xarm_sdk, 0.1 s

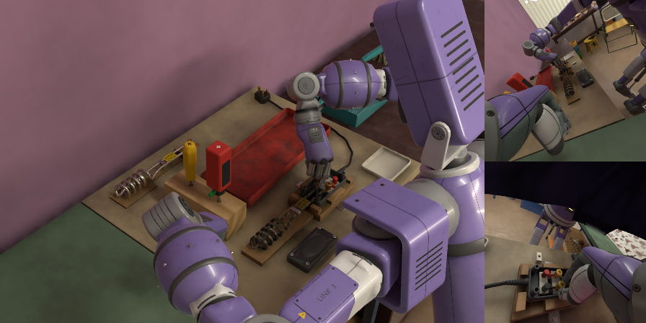R 435 -44 905, -2 2 -100, -92 38 3, 2, tips 15 35 124, 15 62 125, 7 44 63, -10 42 56. L 329 359 982, 0 0 -100, -36 93 0, 0, tips 21 -44 80, 17 -46 124, 6 -44 75, -10 -40 66. Base. Camera -335 856 1926, 58 -50 -64, -64 -77 2
right.set_servo_cartesian([435.4, -43.8, 904.6, 178.6, 0.7, -112.4])
right.set_gripper_position(22)
right.move_thumb(14.6, 35.5, 123.6)
right.move_index(15.4, 62.0, 125.1)
right.move_middle(6.8, 43.9, 62.7)
right.move_ring(-9.8, 42.5, 56.2)
left.set_servo_cartesian([329.2, 359.2, 981.7, 179.8, 0.0, -158.7])
left.set_gripper_position(0)
left.move_thumb(20.9, -43.9, 80.5)
left.move_index(17.4, -46.4, 124.0)
left.move_middle(6.0, -43.7, 74.5)
left.move_ring(-10.1, -40.2, 66.0)
base.move(0.0, 0.0, 0.0)

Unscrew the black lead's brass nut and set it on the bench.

right.set_servo_cartesian([435.4, -43.9, 904.4, 178.6, 0.7, -112.4])
right.set_gripper_position(52)
right.move_thumb(15.5, 32.5, 123.5)
right.move_index(15.0, 62.8, 125.0)
right.move_middle(6.8, 43.8, 62.7)
right.move_ring(-9.8, 42.1, 56.4)
left.set_servo_cartesian([329.4, 359.0, 981.8, 179.9, 0.0, -158.7])
left.move_thumb(21.0, -44.4, 79.8)
left.move_index(16.8, -47.4, 124.7)
left.move_middle(6.1, -43.5, 75.1)
left.move_ring(-10.2, -40.4, 66.5)
